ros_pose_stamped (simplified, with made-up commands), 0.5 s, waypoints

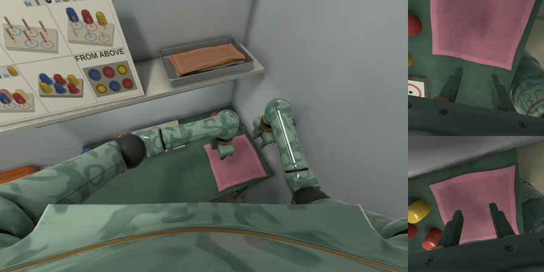R 421 -245 167, 0 0 -100, -95 -30 0, 45. L 368 -69 168, 1 0 -100, -96 -27 -1, 44. Base. Head 0 58. Camera 90 0 746, 53 0 -85, 0 -100 0
right_pose: {position: {x: 0.4210, y: -0.2451, z: 0.1672}, orientation: {x: 0.805, y: -0.593, z: 0.001, w: 0.002}}
right_gripper: {position: 0.0448}
left_pose: {position: {x: 0.3677, y: -0.0691, z: 0.1676}, orientation: {x: -0.798, y: 0.602, z: -0.006, w: 0.003}}
left_gripper: {position: 0.0444}
base: {forward: 0.0000, left: 0.0000, turn_left: 0.000}
head: {pan: 0.001, tilt: 1.012}

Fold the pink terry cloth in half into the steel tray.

right_pose: {position: {x: 0.4219, y: -0.2454, z: 0.1081}, orientation: {x: 0.805, y: -0.593, z: 0.001, w: 0.002}}
left_pose: {position: {x: 0.3679, y: -0.0696, z: 0.1092}, orientation: {x: -0.798, y: 0.602, z: -0.006, w: 0.003}}
